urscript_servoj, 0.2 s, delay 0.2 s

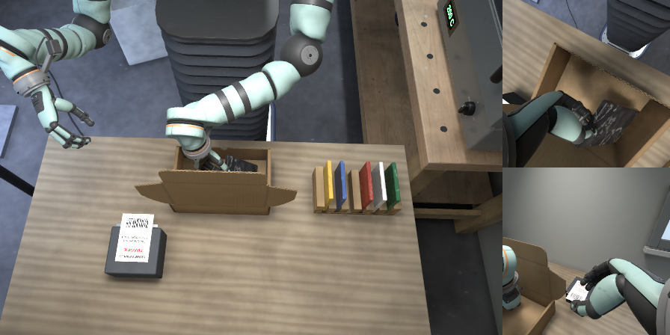R joints 18 14 20 116 86 -111 55, 462 -237 282, 6 65 -76, 100 1 9, 28, tips 13 19 104, 17 59 105, 3 60 105. L joints 56 6 -58 64 69 -115 -2, 475 40 104, 26 76 -60, -1 62 78, 4, tips 13 -31 104, 19 -47 105, 4 -48 105. Torso joints 365. Camera 822 108 977, -39 -1 -92, -4 100 1
servoj([0.3211, 0.2412, 0.3565, 2.0232, 1.4994, -1.9362, 0.9558]) # right
rq_move(167) # right
set_thumb([0.013, 0.019, 0.104]) # right
set_index([0.017, 0.059, 0.105]) # right
set_middle([0.003, 0.060, 0.105]) # right
servoj([0.9708, 0.0971, -1.0104, 1.1130, 1.2059, -2.0008, -0.0423]) # left
rq_move(243) # left
set_thumb([0.013, -0.031, 0.104]) # left
set_index([0.019, -0.047, 0.105]) # left
set_middle([0.004, -0.048, 0.105]) # left
set_torso([0.365])

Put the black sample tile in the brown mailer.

servoj([0.3206, 0.2412, 0.3573, 2.0229, 1.5003, -1.9357, 0.9547]) # right
rq_move(166) # right
set_index([0.018, 0.059, 0.105]) # right
set_middle([0.004, 0.060, 0.106]) # right
servoj([0.9640, 0.0816, -1.0290, 1.0641, 1.1709, -1.9528, -0.0736]) # left
rq_move(255) # left
set_thumb([0.017, -0.064, 0.085]) # left
set_index([0.016, -0.025, 0.093]) # left
set_middle([0.004, -0.037, 0.099]) # left
